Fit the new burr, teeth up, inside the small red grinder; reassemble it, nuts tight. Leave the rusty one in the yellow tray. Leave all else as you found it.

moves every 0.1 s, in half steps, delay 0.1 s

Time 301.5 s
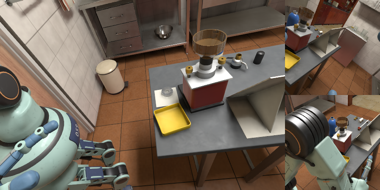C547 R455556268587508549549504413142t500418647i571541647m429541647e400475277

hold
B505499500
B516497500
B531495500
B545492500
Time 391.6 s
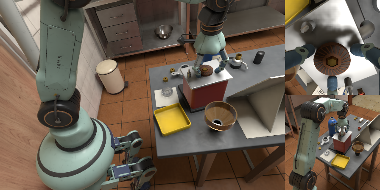C547 R540602364500600500576500565061t500462647i533519647m466519647e460512344

Rt500505500i495497500m505498500
Rt500501500i495497500m505498500
Rt500499500i499500500m504498500
Rt500504499i495497498m504498499
Rt500512497i487493495m511493496
Rt500518494i479488491m519489492
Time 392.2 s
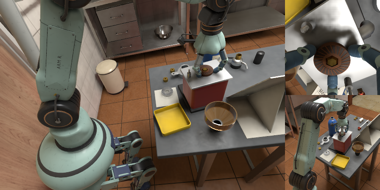C547 R539602364500600500576500565053t500465647i529517646m471517646e460512344

Rt500519494i478487491m520488492
Rm520488492
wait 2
R500494500
R500488500
R500476500
R500464500
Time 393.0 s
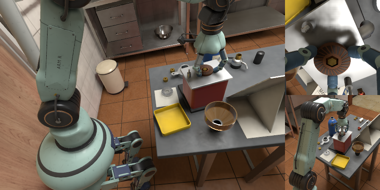C547 R540600364500600500576500565052t500465646i529517646m471517646e460511344

R496454497
R489446492500502500500
R475454481i480486491
R457466468500504500500
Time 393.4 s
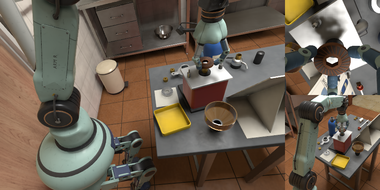C547 R537590362500600501576499564052t500465646i529517646m471517646e455508343

R439480454500506500500
R428494446500506500500
R427510444500508502500
R430524449498508502500
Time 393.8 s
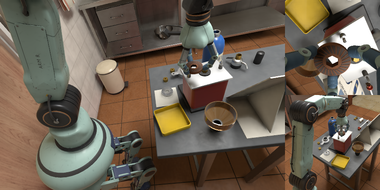C547 R522588350501600501580499560052t500465646i529517646m471517646e440501339

R439546454498508500500
R448564462500508500500
R459580470500508502500
R470586476498506502500
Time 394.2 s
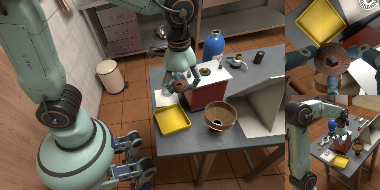C547 R511602342501600501583499556052t500465646i529517646m471517646e434499337

R475592481498506500500
R477596484500508500500i480485491
R480596486500506500500
R486594489500504500500
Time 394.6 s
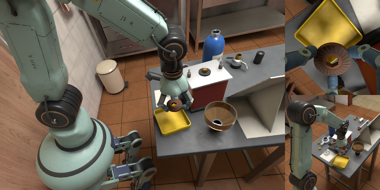C547 R506621338500600500586500552052t500465646i529517646m471517646e440501338

R491582492500504500500
R495572495
R498552500
R498536500
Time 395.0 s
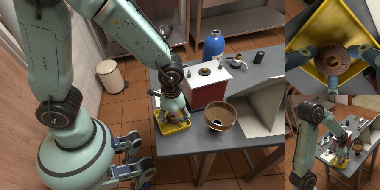C547 R505639337500600500587500550052t500465646i530516646m471517646e454507338

R500518500
R500508500m519487492
R500502500
hold
hold
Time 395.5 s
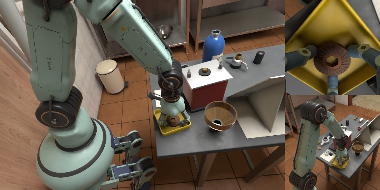C547 R505642337501600500587499550052t500465646i530516646m471517646e456508338

R500504500
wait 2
Rt500509498i490493497m509493497
R500500500t500501500i499500500m501500500
Rt500498500i502501500m498501500
Rt500497500i503502500m497502500
